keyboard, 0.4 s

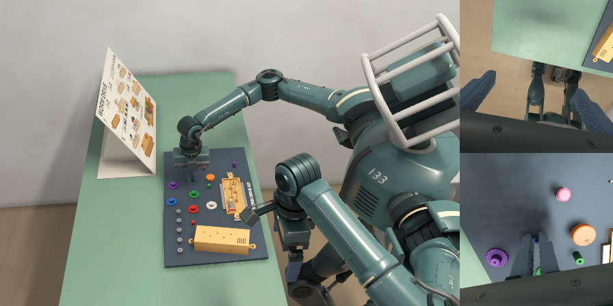R -100 1023 1032, 0 100 0, 99 0 12, 10. L 125 720 530, 0 100 0, -11 0 99, 110. Base. Camera 1047, 1 66 75, 100 -2 0

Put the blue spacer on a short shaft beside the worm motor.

R> r17 x9
